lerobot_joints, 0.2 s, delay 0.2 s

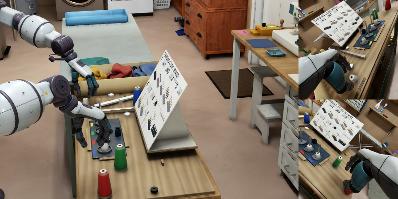R joints 100 85 -78 135 61 -59 44, 566 -329 185, 0 0 -100, 98 21 0, 35, tips 21 30 153, 34 85 155, 9 86 155. L joints 116 88 -110 127 68 -37 14, 550 357 78, 0 -1 -100, -85 53 -1, 39, tips 21 -28 153, 34 -88 155, 9 -88 154. Torso joints 443. Base. Camera 563 -1747 971, 13 90 -41, 99 -15 -2
{"right_j1.pos": 99.8, "right_j2.pos": 85.4, "right_j3.pos": -78.2, "right_j4.pos": 134.7, "right_j5.pos": 60.6, "right_j6.pos": -58.7, "right_j7.pos": 44.5, "right_grip.pos": 29, "right_thumb_x.pos": 21.4, "right_thumb_y.pos": 30.3, "right_thumb_z.pos": 152.8, "right_index_x.pos": 33.8, "right_index_y.pos": 85.2, "right_index_z.pos": 154.7, "right_middle_x.pos": 9.4, "right_middle_y.pos": 85.7, "right_middle_z.pos": 154.7, "left_j1.pos": 115.6, "left_j2.pos": 87.9, "left_j3.pos": -109.6, "left_j4.pos": 127.1, "left_j5.pos": 68.3, "left_j6.pos": -36.8, "left_j7.pos": 14.1, "left_grip.pos": 33, "left_thumb_x.pos": 21.1, "left_thumb_y.pos": -28.0, "left_thumb_z.pos": 153.1, "left_index_x.pos": 33.9, "left_index_y.pos": -87.8, "left_index_z.pos": 154.8, "left_middle_x.pos": 9.2, "left_middle_y.pos": -87.6, "left_middle_z.pos": 154.4, "t1.pos": 443.5, "forward.pos": 0.0, "left.pos": 0.0, "turn_left.pos": 0.0}

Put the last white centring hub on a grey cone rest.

{"right_j1.pos": 99.8, "right_j2.pos": 85.4, "right_j3.pos": -78.3, "right_j4.pos": 134.7, "right_j5.pos": 60.6, "right_j6.pos": -58.7, "right_j7.pos": 44.5, "right_grip.pos": 29, "right_thumb_x.pos": 21.5, "right_thumb_y.pos": 30.4, "right_thumb_z.pos": 152.9, "right_index_x.pos": 33.8, "right_index_y.pos": 85.1, "right_index_z.pos": 154.7, "right_middle_x.pos": 9.4, "right_middle_y.pos": 85.7, "right_middle_z.pos": 154.7, "left_j1.pos": 115.3, "left_j2.pos": 87.6, "left_j3.pos": -109.7, "left_j4.pos": 127.1, "left_j5.pos": 67.5, "left_j6.pos": -36.7, "left_j7.pos": 14.7, "left_grip.pos": 33, "left_thumb_x.pos": 21.3, "left_thumb_y.pos": -27.8, "left_thumb_z.pos": 153.1, "left_index_x.pos": 33.9, "left_index_y.pos": -87.8, "left_index_z.pos": 154.7, "left_middle_x.pos": 9.5, "left_middle_y.pos": -87.6, "left_middle_z.pos": 154.3, "t1.pos": 443.5, "forward.pos": 0.0, "left.pos": -0.1, "turn_left.pos": 0.0}
